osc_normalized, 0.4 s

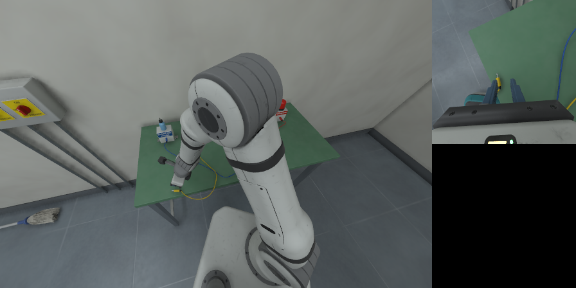R 221 436 86, -7 40 -91, 99 16 -1, 27. Base. Head 16 52. Camera -5 171 735, 60 17 -78, 28 -96 0

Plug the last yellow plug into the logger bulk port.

[-0.087, -0.014, -0.204, 0.001, -0.013, 0.189, 0.51, 0.000, 0.000, 0.000, 0.000, 0.000]
